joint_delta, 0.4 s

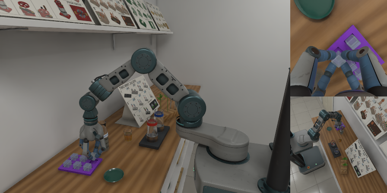R joints 16 -34 37 96 -1 44 13, 634 86 51, 5 2 -100, 100 8 5, 22, tips 0 -21 156, 21 0 157, 0 20 157, -20 0 157. Torso joints 582. Base. Camera 148 696 564, 32 -90 -31, -94 -33 -2

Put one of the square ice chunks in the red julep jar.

R527461335616506554522485t500506497i489500495m500489494r511500495
